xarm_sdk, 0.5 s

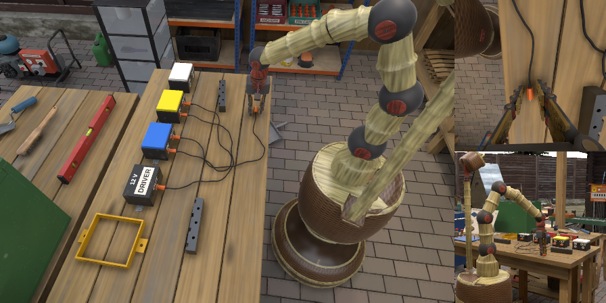R 488 -48 907, 4 -9 -100, 90 43 0, 29. Base. Camera 154 783 1776, 31 -52 -80, -88 -48 -2
arm.set_servo_cartesian([487.6, -47.7, 906.6, -179.9, 5.4, 115.6])
arm.set_gripper_position(184)
base.move(0.0, 0.0, 0.0)

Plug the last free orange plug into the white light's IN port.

arm.set_servo_cartesian([487.8, -47.9, 906.2, -179.9, 5.4, 115.6])
arm.set_gripper_position(0)
base.move(0.1, -0.1, 0.0)
